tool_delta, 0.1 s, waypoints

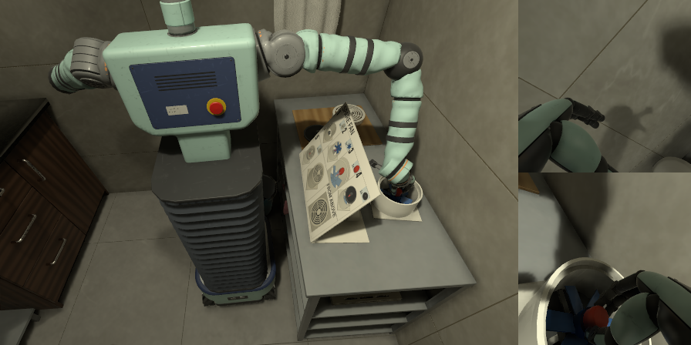R 454 753 567, 0 100 0, 93 0 38, 20, tips 12 23 104, 20 57 105, 5 55 105. L -398 547 1030, 0 100 0, 9 0 -100, 81, tips 13 10 103, 18 -89 104, 3 -89 105. Base. Camera 817, -3 74 67, 100 4 0

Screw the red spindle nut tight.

R500500500500500517498t499500500i500499499m500499499 L500500500500500500500 B500500500
